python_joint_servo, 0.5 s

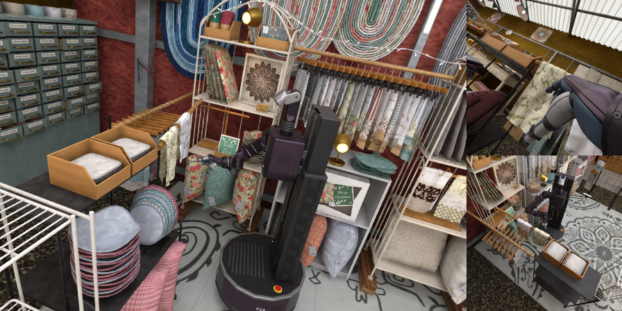R joints 31 38 -71 139 -40 -70 76, 436 -7 797, 76 27 -60, 59 12 80, 59, tips 13 -11 103, 13 86 105, 5 37 62, -8 33 56, -18 33 50. Torso joints 476. Camera 292 1326 1511, -1 -91 -42, -99 -6 16
arm.servo_j([0.545, 0.667, -1.246, 2.433, -0.705, -1.222, 1.322])
arm.gripper.move(0.059)
arm.move_thumb(0.013, -0.011, 0.103)
arm.move_index(0.013, 0.086, 0.105)
arm.move_middle(0.005, 0.037, 0.062)
arm.move_ring(-0.008, 0.033, 0.056)
arm.move_little(-0.018, 0.033, 0.050)
torso.move(0.476)

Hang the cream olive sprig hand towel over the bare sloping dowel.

arm.servo_j([0.545, 0.667, -1.246, 2.427, -0.707, -1.217, 1.326])
arm.move_thumb(0.013, -0.010, 0.103)
arm.move_index(0.013, 0.088, 0.104)
arm.move_middle(0.005, 0.037, 0.063)
